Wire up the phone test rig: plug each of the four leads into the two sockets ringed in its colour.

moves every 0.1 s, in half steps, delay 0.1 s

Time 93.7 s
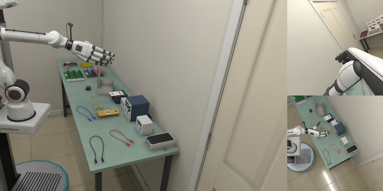C527 R447605597573534559563499422136t521485675i530648677m506649678r482650673l460647646e277592565

hold
Ri499500500m500497500
Ri497500500m500473498r500485502l500497502
Ri494500500m501438479r501441491l502469509
Ri493500499m502423446r502416458l509424494
Rm503445439r503429424l510414454
Rm502477457r501468434l507445436
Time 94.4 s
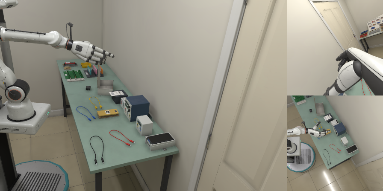C527 R447605597573534559563500422104t521484675i523646677m507573640r484573647l466588650e277592565

Rr501494465l501486451
Rm500498491l501501481
Rm500500493r501500497
R500504500m500500495l501500497
R499518498e500518500
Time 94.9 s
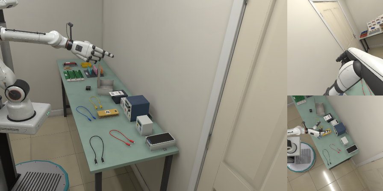C527 R447605597573534559563499422097t521484675i522643678m509562606r486557594l470555589e277592565

R501536497l501500497e500536500
R502548499l501500497e500544500
R500552500e500544500
R499548498e500542500
R499538498e500540500
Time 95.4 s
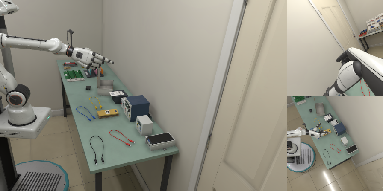C527 R447617597573534559563500422097t521484675i522643678m509562606r486557593l470555585e277601565

R500526500e500540500
R500512500e500526500
hold
hold
hold
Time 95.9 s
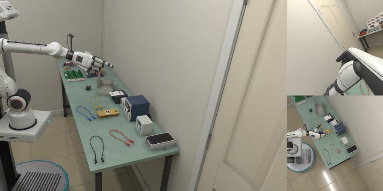C527 R447621597573534559563499422097t521484675i522643678m509562606r486557593l470555585e277608565

hold
B500501500
B498505500
B494513500
B489523500
B485532500
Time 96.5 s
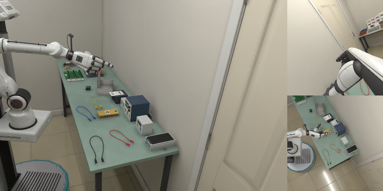C527 R447622599573534559563500422097t521484675i522643678m509562606r486557593l470555585e276608567

B482539499
B479545499
R498498501 B476551499
B473556500
B472559500
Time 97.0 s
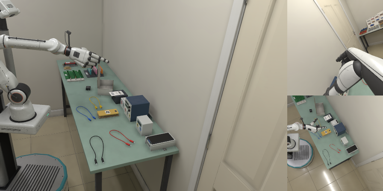C527 R437622621573534559563500422097t521484675i522643678m509562606r486557593l470555585e266608590

B471561499
B472561499
B472561499
B473559499
B474556499
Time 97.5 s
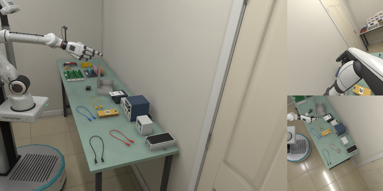C527 R421621654573534559563499422097t521484675i522643678m509562606r486557593l470555585e251608623

B477550500
B479546500
B482538500
B485531499
B489522499
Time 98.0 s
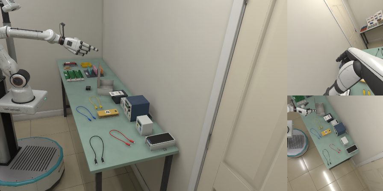C527 R410621681574534558562499422097t521484675i522643678m509562606r486557593l470555585e239608650

B493514500
hold
hold
R502500496i500501500 B500500500
R505506497502502503500t500506501i500496500
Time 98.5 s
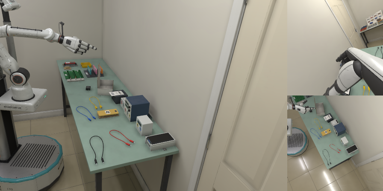C527 R407621687574534558562499422097t521484675i522643678m509562606r486557593l470555585e236608657

R513514494504506507500t500511501i500490500
R525526490509512513500t500513501i500488500
R535538484512516521500t500513500i500489499
R538548481513520523500t499513500i499488500
R540554480514522524500t499513500i499488500
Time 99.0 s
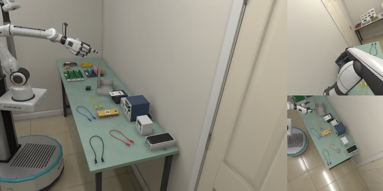C527 R411627685575538555555510417076t522499677i522630678m509562606r486557593l470555585e242605657

R535554481514522524500t500513500i500487500
R533554480514524524500t500512500i500488494
R529556483513526523500t501510499i501488487
R528558484511526524500t501509494i502488480
R523560484511528524500t501510486i502490485
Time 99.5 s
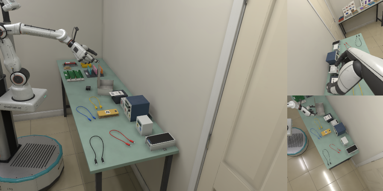C527 R421643679576548544531532411046t521518676i522608672m509562606r486557593l470555585e259600660

R519558485510528522500t501508483i502490492
R516558484507528522500t499503491i501490498
R513558487507528522500t501505491i501494500
R511560488507530522500t501510495i500495500
R508560490506530520500t502511495i500497500
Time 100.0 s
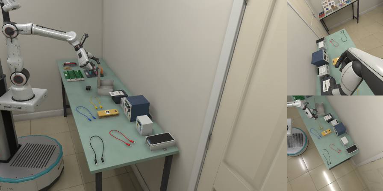C527 R426660674574560529499545410026t522530660i524592657m509562605r486557593l470555585e276598664

R503560491505530518500t501509499
R499558491505530518500t501504500
R497556492503530519500t500502500
R494558494502532518500t500502500
R491558497501532516500t500500499i500497499
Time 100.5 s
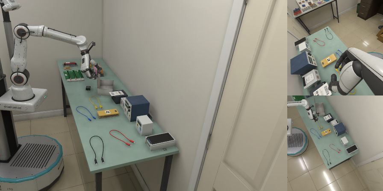C527 R427677671568572512465546418013t524542655i525590657m509562605r486557593l470555585e294600668

R489556498500532517500t500504497i501493497m500500497r500501497l500501497
R487554499500532517500t500501499i500498499m500501500r500501500l500501500
R484552501498532516500t500501501i500502501m500500501r500500501
R481552503498532516500l500500501
R479552505496532515500
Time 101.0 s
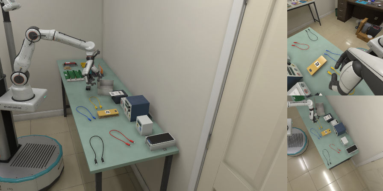C527 R423693670557582492435538434009t524544654i525588656m509562604r486557593l470556584e310605673

R476550507496532515500
R475548510495532513500
R476552507495530513500
R481558503495524511500
R492568491497514507500
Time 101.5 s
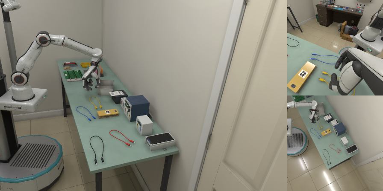C527 R417707671540588473414525456010t524544655i525590657m509562605r486557594l469556584e324614679

R500574483
R504566481
R503548486
R500532490
R500518493
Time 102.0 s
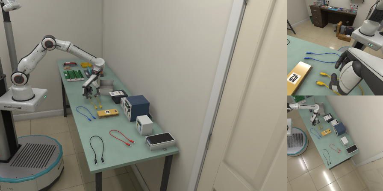C527 R416725668535588469410522461010t524544655i525590657m509562605r486557594l469556584e333620680

hold
R499500498
hold
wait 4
R498496497
hold
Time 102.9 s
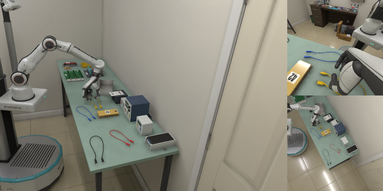C527 R417728668535589470411522461010t524544655i525590657m509562605r486557594l469556584e333621680

hold
hold
R502504492500498500500
R506508484499494498500
R515514476499490498500
R519518470502488499500
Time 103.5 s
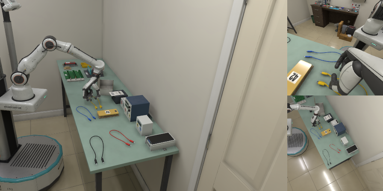C527 R418729666536588470412522459010t524544655i525590657m509562605r486557594l469556584e334621679

R520518469502488499500
R515514473500490500500
R509508482500492500500
R505504489
hold
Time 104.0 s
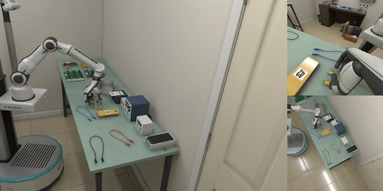C527 R423734659539589474416522451010t524544655i525590657m509562605r486557594l469556584e336622677

R499500498
hold
hold
hold
R504502495500498500500
R509508492
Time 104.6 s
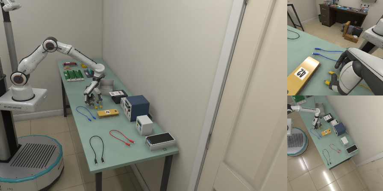C527 R423734659539588474416523450010t524544655i525590657m509562605r486557594l469556584e336622677

R506518491
R503524493
R501520497
R499512498
R497504499
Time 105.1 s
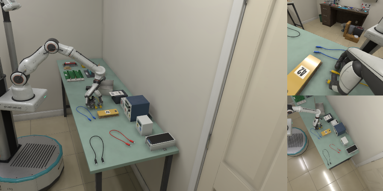C527 R425739657539588474417522450010t524544655i525590657m509562605r486557594l469556584e338625677

hold
R499498498
hold
hold
R497500499
R497502499
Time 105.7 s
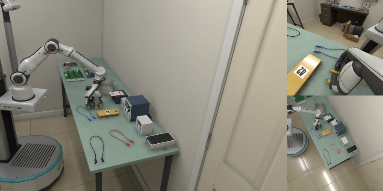C527 R425740657539588475417522449010t524544655i525590657m509562605r486557594l469556584e339625677

hold
hold
hold
R499502498
R499504498
hold
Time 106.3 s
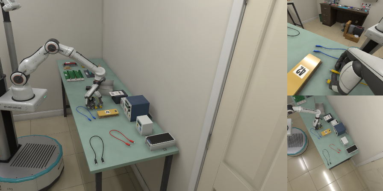C527 R425741657539588475417522449010t524544655i525590657m509562605r486557594l469556584e339625677

hold
hold
R497502499
R497504499
hold
hold
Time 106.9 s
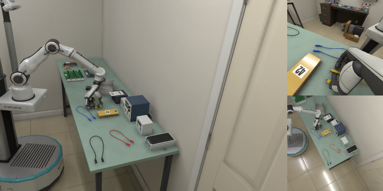C527 R425742658539588474417522449010t524544655i525590657m509562605r486557594l469556584e339626677

R499502498
Ri499500500
R499502498
hold
hold
hold
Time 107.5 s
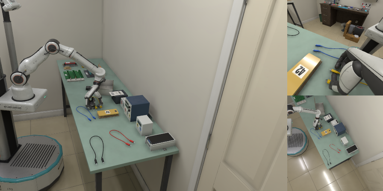C527 R425742657539588474417522449010t524544655i525589656m509562605r486557594l469556584e339626677

Rt500505500i500496501
R496502498
Ri501496500
R496500498t500503499i501495500
hold
Rt500503500i500496501
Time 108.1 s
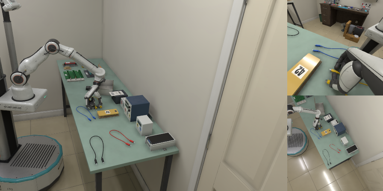C527 R424742657539588474417522449002t524549655i526584656m509561605r486557594l469556584e339626677

Rt500503500i500495500
Rt500503500i500495500
Rt500499499i500499499
Rt501503498i501496497m500500498r500500498l501500499
Rt501507496i502492495m500500495r500500496l501501496
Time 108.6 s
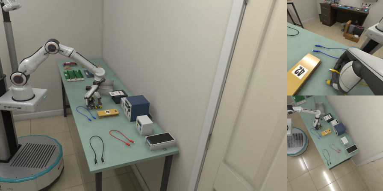C527 R424742657539588475417522449000t524552655i526580657m509561605r486557594l469556584e339626677

Rt501510496i502490495r500500496
Rm500500495r500500496l501501496
Ri501492496m500500496r500500496l501501497
R499492498t500503500i500496498m500500496r500501496l501501497
R499478498m500500496r500501496l500501497
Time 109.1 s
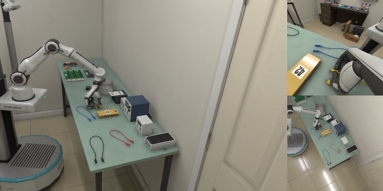C527 R424742657539588475417522449000t525553653i527578656m509562598r486557588l470557579e339626677

R502462492500496500500m500500496r500501496l500500497
R509446482498490501500m500500496r500501496l500501497
R519438468497480502500t501504498i501495497m500500496r499501496l500501497
R529434454496472505500m500501497r499501497l500501497
R534440443496466505500t501505498i501494497m500502498r499502498
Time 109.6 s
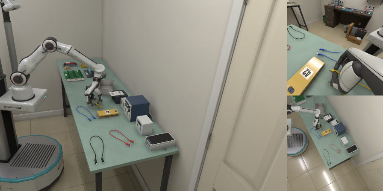C527 R427731654540589477421521442000t524553654i526579657m509562592r486558582l469559574e335621675

R539448440495464503500t501506498i502493497m500502498
R543458435492464503500t501507497i502492496r500502499
R547474430492464503500t501508497i502491495r500502499
R548488429492466503500t501509496i501490494
R549494426494466502500
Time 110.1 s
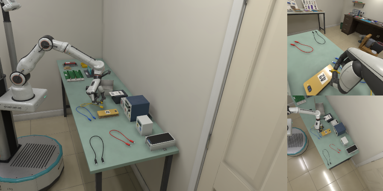C527 R438719637542590487443514419000t525553654i527578657m509564589r486560580l469559572e332618668

R551500425493464500500t502510496i502489494
R549508426493464500500t502510496
R545520431493464500500
R543532435492464498500
R540542437492464498500
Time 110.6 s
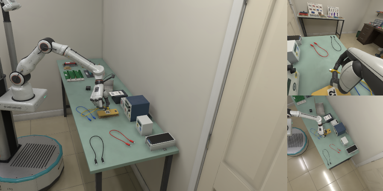C527 R452720618541591496473508404000t525554654i527578657m509564589r486561579l469559572e335620660

R539550440492466498500
R537552444493468497500
R531552453495472496500
R521550464495480496500
R511548481497488495500
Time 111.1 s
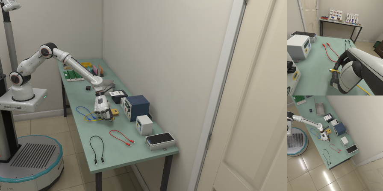C527 R462733603541591503504502400000t525554654i527578657m509564589r486561579l469559572e341627651

R504540495
R498526501
R498516501t501508497i501491495
Rt501504499i500494497
R498504501500500500500t501506498i501493496
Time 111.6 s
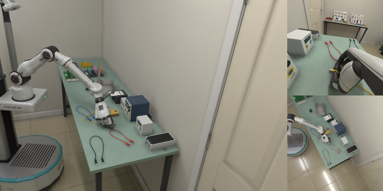C527 R464742600542590504510500400000t525553654i527578657m509564589r486561579l469559572e344631649

Rt501507498i501492496
Rt501508497i502491495
R498502501t501504499i501495498
R500498500t500499500i500499500
R501496497i500501500
Rt500498500i500502500
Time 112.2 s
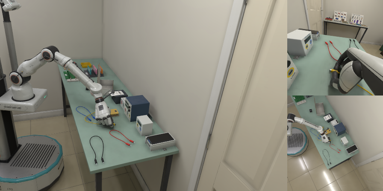C527 R464742600542590504510500401000t525553654i526578657m509564589r486561579l469559572e344631649

Rt500498500i500503500
R498496501t500497500i499503500
Rt500492500i498509499m500499506r500498505l501498504
Rt500494500m500499508l500498504
Rm500499508r500497510l501498508
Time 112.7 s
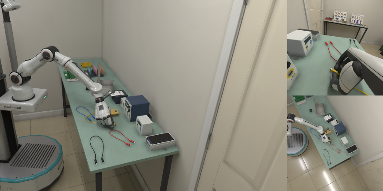C527 R465742600542590504510500401004t525548654i525584657m509563590r486560580l469559573e344631649

Rm500500508l501498506
Rt500500501m500499508r500500505l500500504
Rm500498505r500500503l500500502
Rm500500503r500500503l500500503
R497498502m500501502l501500502
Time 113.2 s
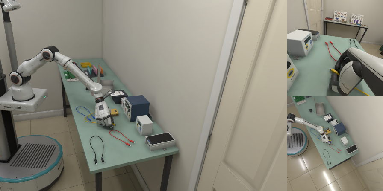C527 R465742600542590504510500400010t524544655i525590656m509561604r486558590l469556581e344631649

Rr500499502l501500502
Rl501499501
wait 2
R498500501
R498502501
hold
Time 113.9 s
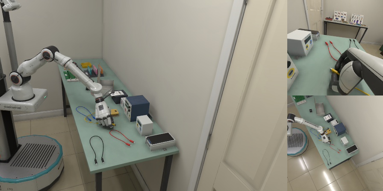C527 R464742600542590504510500400011t524544655i525590656m509562605r486557594l470555584e344631649

hold
hold
R497500499
R497504499
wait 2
R500502500
R500504500
hold
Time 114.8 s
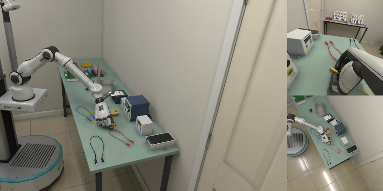C527 R465743600542590504510500400010t525544654i525590656m509562605r486557594l470555584e344632649

Rt499499500i500500501
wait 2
R496492501i500500501
R494480502t499499501
R491460504493506500500
R486448505487514499500t501500500
R481450508481518501500t501501500
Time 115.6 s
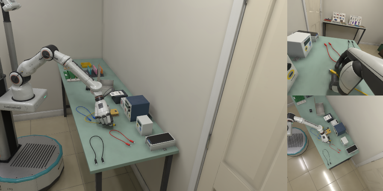C527 R463737600543590500507497400011t524543655i525590657m509562605r486557594l470555584e343630650

R478460507478520500500
R481466508478520500500
R485470506481518501500
R486476505485516503500
R489482505489512502500
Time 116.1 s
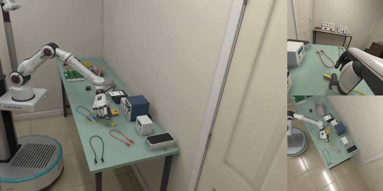C527 R458727601541588477490479403010t525544655i525590657m509562605r486557594l470555584e342628656

R494488502491508501500
R496492501
R496498501498502501500
R497498499
hold
